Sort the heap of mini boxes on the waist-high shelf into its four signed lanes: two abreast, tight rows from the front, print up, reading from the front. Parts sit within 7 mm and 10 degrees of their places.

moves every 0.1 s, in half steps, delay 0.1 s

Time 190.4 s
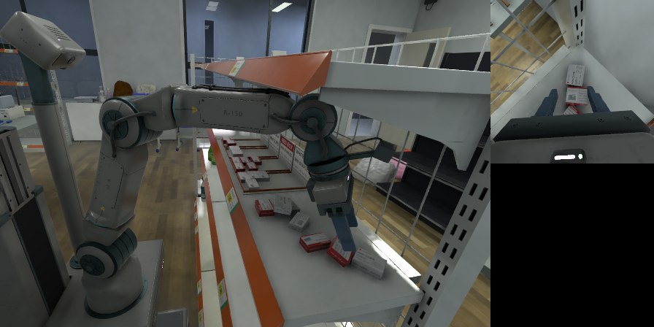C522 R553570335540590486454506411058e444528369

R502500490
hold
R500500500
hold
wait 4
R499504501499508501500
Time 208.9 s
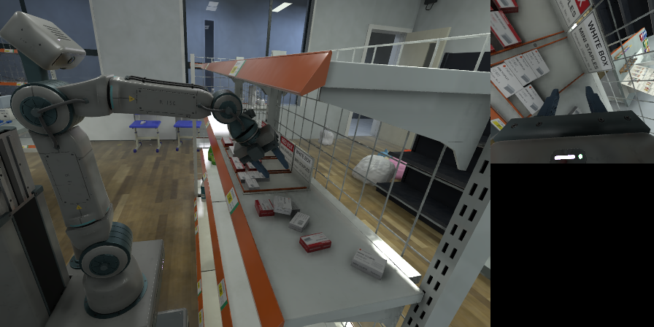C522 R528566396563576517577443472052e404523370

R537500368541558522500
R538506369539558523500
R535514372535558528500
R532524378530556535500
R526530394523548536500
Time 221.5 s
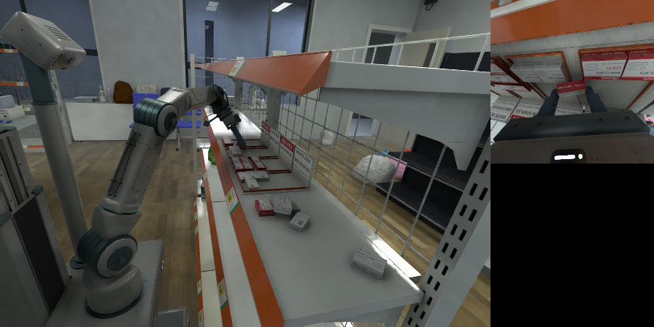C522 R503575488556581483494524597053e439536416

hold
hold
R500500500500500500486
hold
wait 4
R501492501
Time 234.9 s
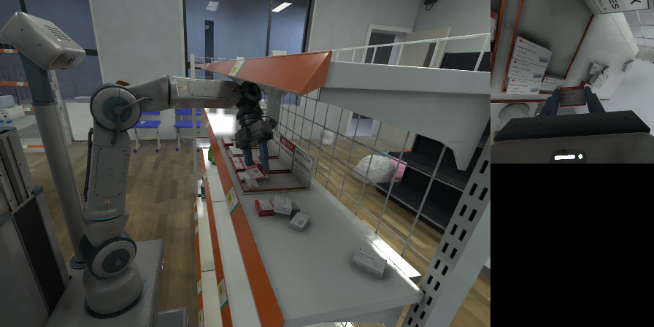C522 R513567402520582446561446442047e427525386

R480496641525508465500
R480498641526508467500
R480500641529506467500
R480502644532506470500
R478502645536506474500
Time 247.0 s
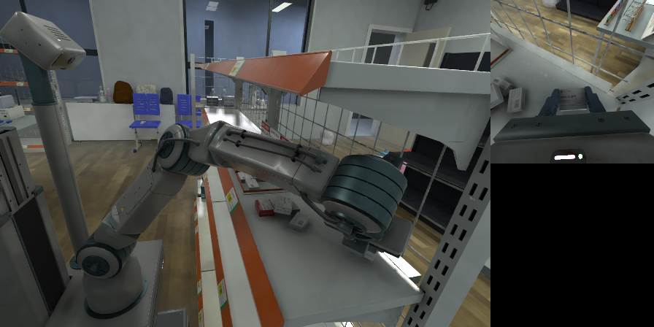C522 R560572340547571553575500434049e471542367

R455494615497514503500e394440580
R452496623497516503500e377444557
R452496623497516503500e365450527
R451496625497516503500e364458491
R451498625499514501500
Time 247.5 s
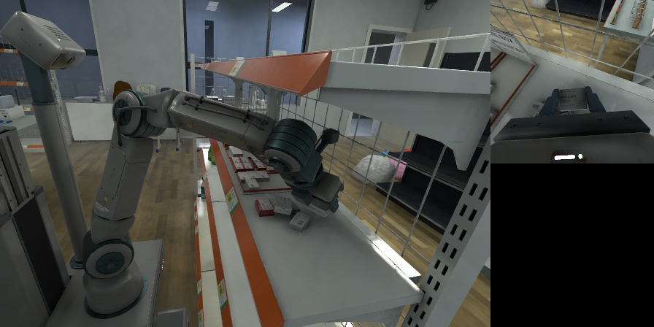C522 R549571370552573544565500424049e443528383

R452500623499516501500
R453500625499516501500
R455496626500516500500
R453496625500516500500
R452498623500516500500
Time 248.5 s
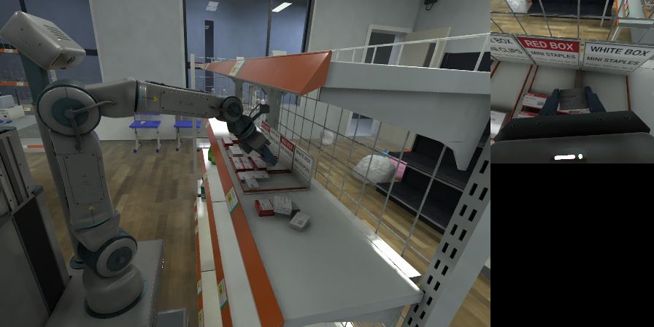C522 R525570434563573528541499409049e414523369

R452498623501516499500
R452498623503516497500
R454498622503516497500
R456500616503516497500
R461502601501514499500
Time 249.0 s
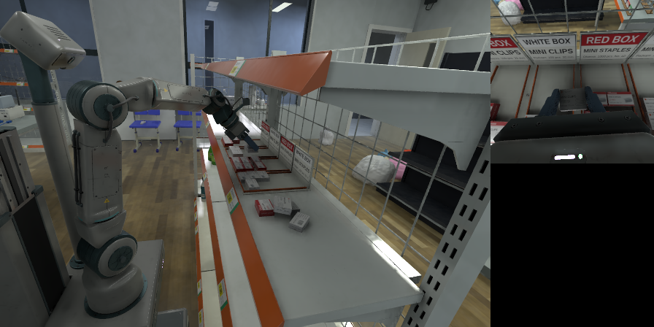C522 R513569466568571519528500404049e420523383

R470504579501510499500
R482506548501506499500
R491506525
R496502510
hold
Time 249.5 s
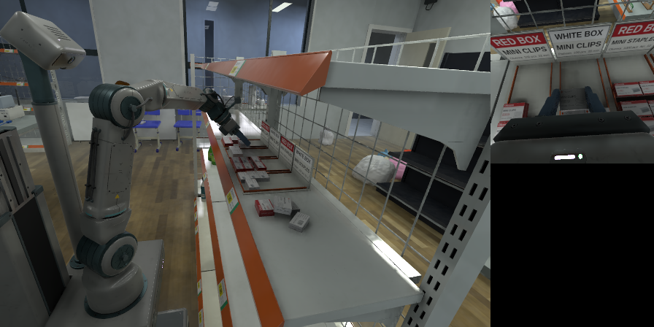C522 R507570481570570515521500402049e424526395

hold
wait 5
R503508500500502500500
R506518500500504497500
R506524500
R501520499
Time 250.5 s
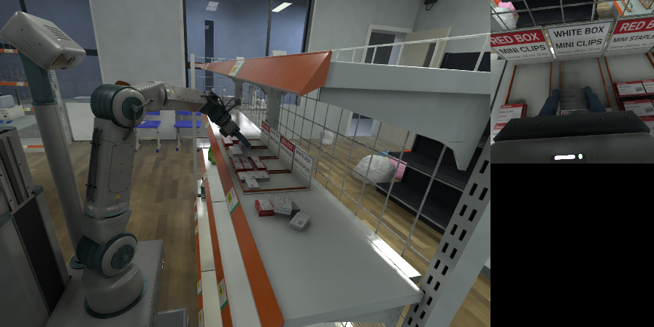C522 R508573481571569514520500402049e424526396

R501522499
R500522500
R499518501
R496512501
R490510501
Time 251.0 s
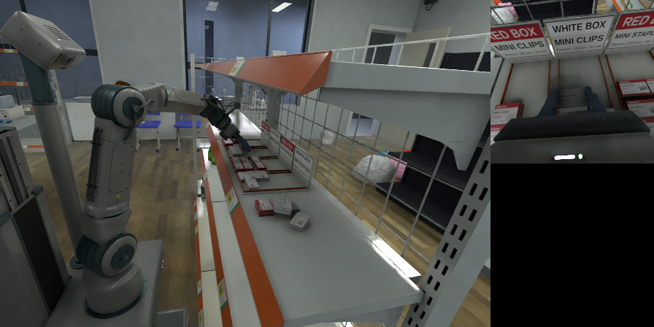C522 R508575481571569514520499402049e425526396

R486510500
R482510498
R482512498
hold
hold
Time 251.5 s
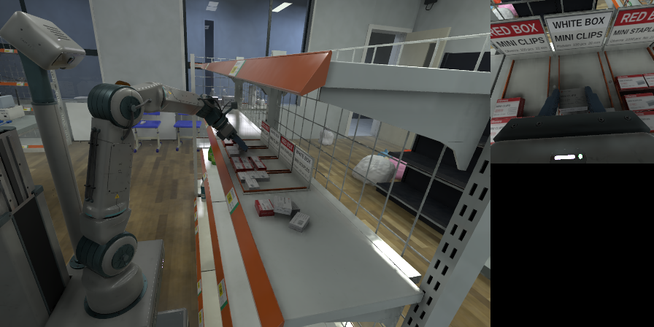C522 R505575481571569514520500402049e424526395

R496512501
hold
R496508501
R496502501
R496498498
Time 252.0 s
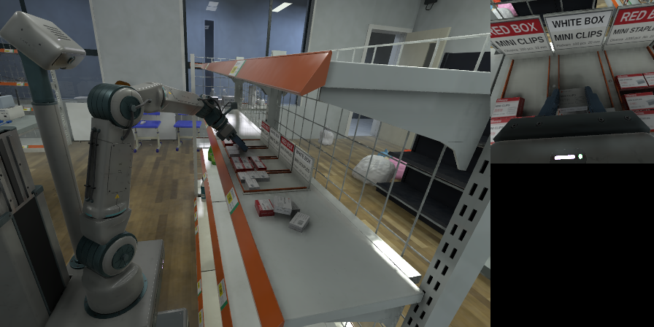C522 R505576481571569514520500402049e423526395

R496496498
R496498496
R497502497
R496508498
R494508500
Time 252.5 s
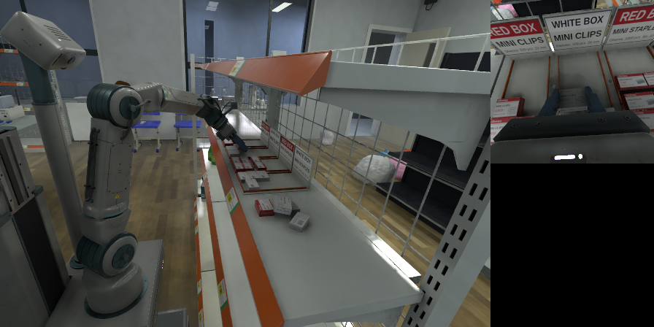C522 R505575481571569514520500402049e423525394

R494510500
hold
hold
R496510501500500503510
R496508501500500503505
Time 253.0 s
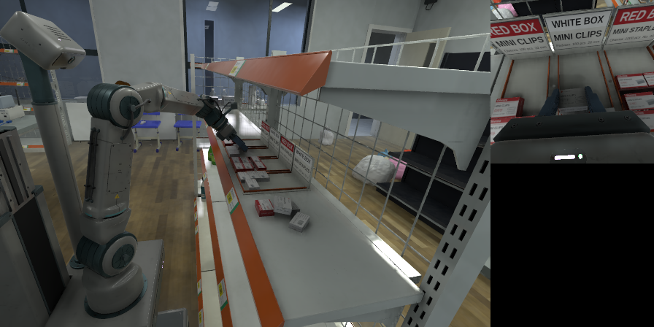C522 R505576480571569514520500402049e423525394

hold
hold
hold
hold
R499486499
R500472497501500501500
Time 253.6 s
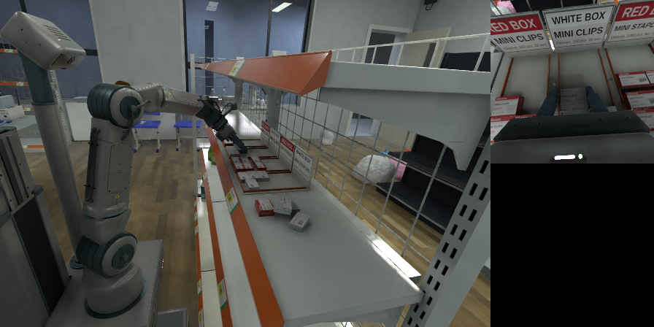C522 R504577481570570514520500402054e423525395

R502468490508504506500
R505474476520512512500
R511478451533524523500
R514482428549536536500
R519490410560548548500
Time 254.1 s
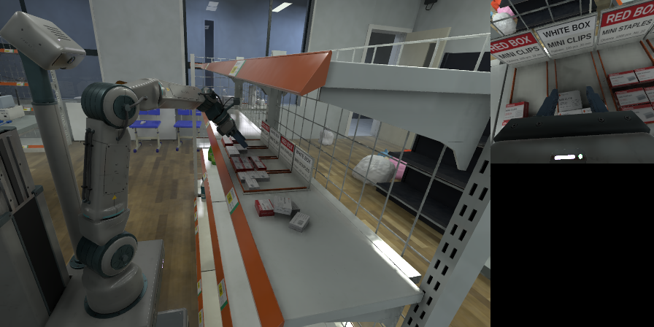C522 R505570476565574518511514402054e422524390

R521496397562554554500
R522496387561558558500
R522496382558558563500
R524496380552558566500
R525498379547556566500
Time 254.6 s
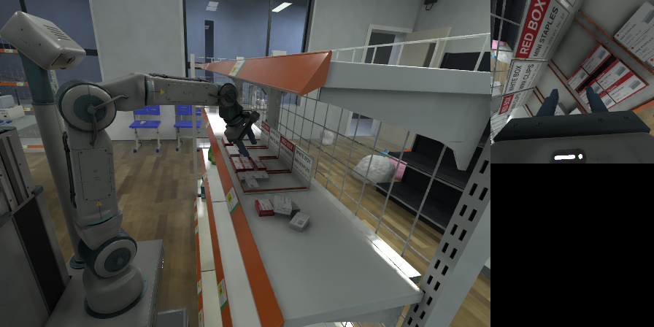C522 R510569449540585536451552430054e417523376

R525498376537552564500
R525498373531548561500
R527498375523546558500
R527500372514542553500
R530500372507538548500e569510528
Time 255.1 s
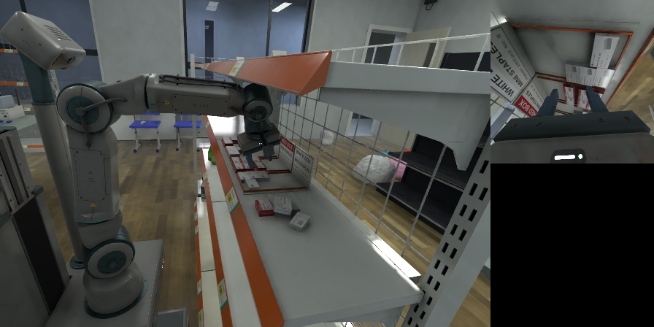C522 R517568413510584553404522483054e425524376

R531500371503534541500
R530500375499526534500
R528502376497522528500
R525502393495514518500
R520502417494508511500
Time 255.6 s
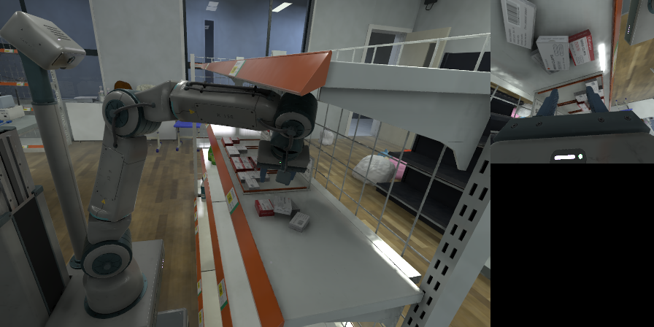C522 R525568381498585553401491509054e446528380

R514500448496504504500
R509500472
R503500489
hold
R500502500499500501500
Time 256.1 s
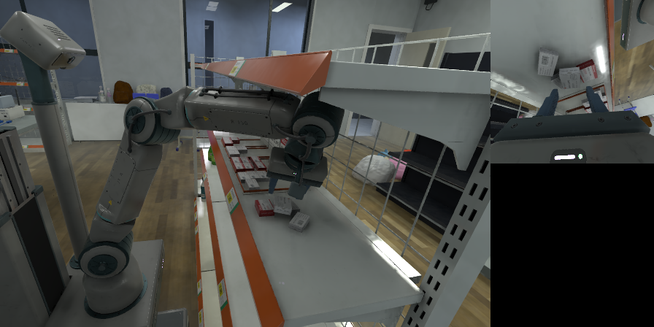C522 R527568371497586552401489512054e451530379

R499500501
hold
R500500500500500500497
hold
R500500500
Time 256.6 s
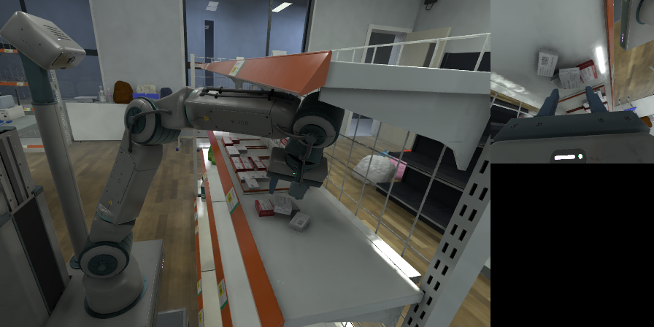C522 R527568371496586551401488512051e451531379

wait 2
R500504500
R500510500501500499500
R501518501
R500524500501500499500
R499528501
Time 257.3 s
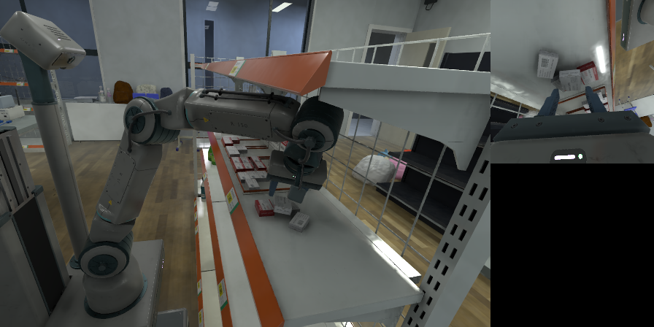C522 R527570371497585552401489512051e450530379

R496526501
R499520501
R499512501
hold
hold
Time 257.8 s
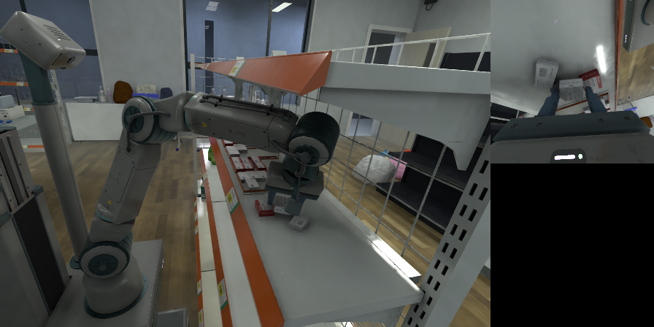C522 R527575371497585552401489512051e450530379

hold
R501500499500500500480
hold
R500500500
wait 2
R500500500500500500490
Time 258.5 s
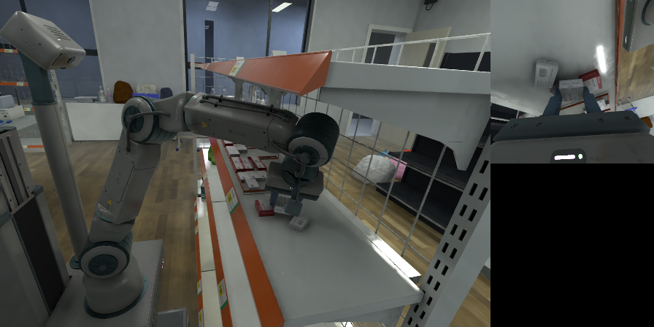C522 R527576371497585552401489512039e449530379

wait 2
R500494500
R501486501
R500474508
R498470521501498499500
R493478548501494499500
R489492572500492497500
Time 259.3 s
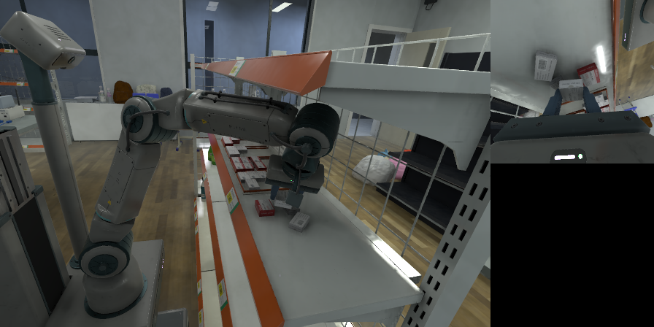C522 R527571373497585552401489512039e449530379

R482502600499490496500
R478502616499490496500
R477502627499488496500
R476502628499488496500
R476502628500488494500
